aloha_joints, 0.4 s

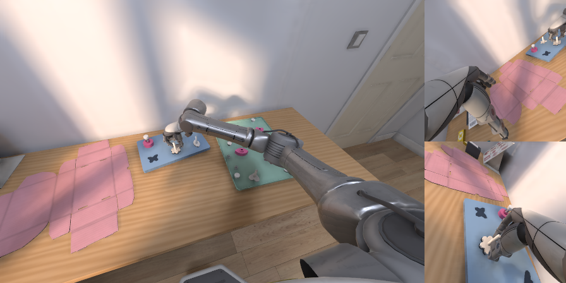R joints 55 27 -52 90 62 -62 -3, 687 18 49, 1 2 -100, 43 90 2, 0, tips 18 39 122, 19 61 124, 7 48 70, -11 45 62. L joints -31 79 62 139 89 -86 33, 380 501 325, 0 0 -100, -100 0 0, 104, tips 9 10 133, 25 -112 135, 7 -113 135, -11 -113 131. Torso joints 655. Base. Head -15 44. Camera 133 -19 597, 69 -18 -70, -26 -97 0
[-0.540, 1.378, 1.079, 2.428, 1.552, -1.494, 0.582, 1.00, 0.009, 0.010, 0.133, 0.025, -0.112, 0.135, 0.007, -0.113, 0.135, -0.011, -0.113, 0.131, 0.968, 0.478, -0.916, 1.568, 1.084, -1.074, -0.052, 0.00, 0.018, 0.039, 0.122, 0.019, 0.061, 0.124, 0.007, 0.048, 0.070, -0.011, 0.045, 0.062, 0.655, 0.000, 0.000, 0.000, -0.259, 0.774]

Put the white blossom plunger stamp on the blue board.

[-0.540, 1.378, 1.078, 2.427, 1.552, -1.494, 0.582, 1.00, 0.009, 0.010, 0.133, 0.025, -0.112, 0.135, 0.007, -0.113, 0.135, -0.011, -0.113, 0.131, 0.954, 0.478, -0.911, 1.558, 1.104, -1.047, -0.096, 0.00, 0.017, 0.044, 0.120, 0.020, 0.055, 0.121, 0.007, 0.048, 0.070, -0.011, 0.045, 0.062, 0.655, 0.000, 0.000, 0.000, -0.259, 0.774]
